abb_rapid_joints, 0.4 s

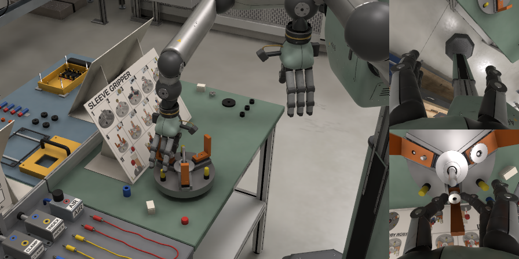R joints 89 17 -114 74 -64 6 93, 597 -103 102, 2 4 -100, 56 83 4, 21, tips 0 -20 145, 23 78 145, 0 19 147, -23 78 145. L joints 133 38 -87 140 -80 44 -73, 311 130 439, 0 0 -100, 0 -100 0, 126, tips 0 76 145, 23 -74 147, 0 -74 147, -23 -74 147. Torso joints 874. Base. Camera 697 1176 1119, -11 -80 -59, -99 14 -1
T_ROB_R: MoveAbsJ [89.4,16.6,-114.3,73.9,-63.7,6.4,93.2], vmax, fine, tool0;
T_ROB_R: g_MoveTo 21.3;
T_ROB_R: Set_thumb [0.0,-19.6,144.8];
T_ROB_R: Set_index [23.0,77.9,145.2];
T_ROB_R: Set_middle [0.0,19.4,146.7];
T_ROB_R: Set_ring [-23.0,77.5,144.9];
T_ROB_L: MoveAbsJ [133.2,38.4,-87.0,140.4,-80.4,44.3,-73.0], vmax, fine, tool0;
T_ROB_L: g_MoveTo 126.1;
T_ROB_L: Set_thumb [0.0,75.7,144.9];
T_ROB_L: Set_index [23.0,-74.1,146.5];
T_ROB_L: Set_middle [0.0,-74.1,146.5];
T_ROB_L: Set_ring [-23.0,-74.1,146.5];
Set_torso [874.1];
Set_base [0.0,0.0,0.0];

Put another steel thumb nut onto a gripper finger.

T_ROB_R: MoveAbsJ [85.2,17.5,-106.5,72.6,-69.7,0.0,132.9], vmax, fine, tool0;
T_ROB_R: g_MoveTo 4.6;
T_ROB_R: Set_thumb [0.0,-12.1,142.4];
T_ROB_R: Set_index [23.0,90.2,138.5];
T_ROB_R: Set_middle [0.0,6.1,141.9];
T_ROB_R: Set_ring [-23.0,90.4,138.2];
T_ROB_L: MoveAbsJ [133.3,38.4,-86.9,140.4,-80.4,44.4,-73.0], vmax, fine, tool0;
